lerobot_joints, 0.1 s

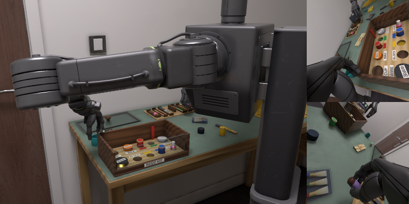R joints 70 95 -101 97 133 -44 -91, 366 -458 69, 8 -4 -100, 48 88 0, 14, tips 12 27 104, 20 53 105, 5 54 105, -8 34 49, -18 34 44. L joints 85 51 -105 109 95 -41 -24, 464 119 114, -1 4 -100, -26 97 4, 53, tips 13 -6 104, 20 -72 105, 6 -72 105, -8 -33 56, -18 -33 49. Torso joints 768. Base. Camera -148 740 500, 49 -82 -31, -86 -51 0
{"right_j1.pos": 69.8, "right_j2.pos": 95.5, "right_j3.pos": -101.4, "right_j4.pos": 96.6, "right_j5.pos": 133.4, "right_j6.pos": -43.7, "right_j7.pos": -91.4, "right_grip.pos": 17, "right_thumb_x.pos": 12.3, "right_thumb_y.pos": 27.1, "right_thumb_z.pos": 103.7, "right_index_x.pos": 20.0, "right_index_y.pos": 53.1, "right_index_z.pos": 105.3, "right_middle_x.pos": 5.3, "right_middle_y.pos": 53.8, "right_middle_z.pos": 104.6, "right_ring_x.pos": -7.8, "right_ring_y.pos": 33.7, "right_ring_z.pos": 49.0, "right_little_x.pos": -17.6, "right_little_y.pos": 33.6, "right_little_z.pos": 43.8, "left_j1.pos": 85.4, "left_j2.pos": 51.5, "left_j3.pos": -104.6, "left_j4.pos": 108.7, "left_j5.pos": 94.9, "left_j6.pos": -41.0, "left_j7.pos": -24.0, "left_grip.pos": 66, "left_thumb_x.pos": 12.5, "left_thumb_y.pos": -6.3, "left_thumb_z.pos": 104.2, "left_index_x.pos": 19.9, "left_index_y.pos": -72.0, "left_index_z.pos": 105.1, "left_middle_x.pos": 5.6, "left_middle_y.pos": -71.8, "left_middle_z.pos": 104.9, "left_ring_x.pos": -8.4, "left_ring_y.pos": -33.4, "left_ring_z.pos": 55.9, "left_little_x.pos": -18.3, "left_little_y.pos": -33.3, "left_little_z.pos": 49.4, "t1.pos": 768.4, "forward.pos": 0.0, "left.pos": 0.0, "turn_left.pos": 0.0}

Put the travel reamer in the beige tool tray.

{"right_j1.pos": 70.9, "right_j2.pos": 91.4, "right_j3.pos": -99.6, "right_j4.pos": 78.9, "right_j5.pos": 139.9, "right_j6.pos": -55.2, "right_j7.pos": -100.4, "right_grip.pos": 0, "right_thumb_x.pos": 14.0, "right_thumb_y.pos": 39.7, "right_thumb_z.pos": 99.6, "right_index_x.pos": 18.9, "right_index_y.pos": 46.3, "right_index_z.pos": 103.3, "right_middle_x.pos": 4.6, "right_middle_y.pos": 48.7, "right_middle_z.pos": 102.8, "right_ring_x.pos": -8.3, "right_ring_y.pos": 34.2, "right_ring_z.pos": 48.5, "right_little_x.pos": -17.3, "right_little_y.pos": 33.7, "right_little_z.pos": 43.6, "left_j1.pos": 85.4, "left_j2.pos": 51.5, "left_j3.pos": -104.6, "left_j4.pos": 108.7, "left_j5.pos": 94.9, "left_j6.pos": -41.0, "left_j7.pos": -24.0, "left_grip.pos": 65, "left_thumb_x.pos": 12.7, "left_thumb_y.pos": -6.3, "left_thumb_z.pos": 104.2, "left_index_x.pos": 19.9, "left_index_y.pos": -72.2, "left_index_z.pos": 105.1, "left_middle_x.pos": 5.6, "left_middle_y.pos": -72.4, "left_middle_z.pos": 104.9, "left_ring_x.pos": -8.5, "left_ring_y.pos": -33.8, "left_ring_z.pos": 55.5, "left_little_x.pos": -18.0, "left_little_y.pos": -33.3, "left_little_z.pos": 48.7, "t1.pos": 768.4, "forward.pos": -0.1, "left.pos": 0.0, "turn_left.pos": 0.0}
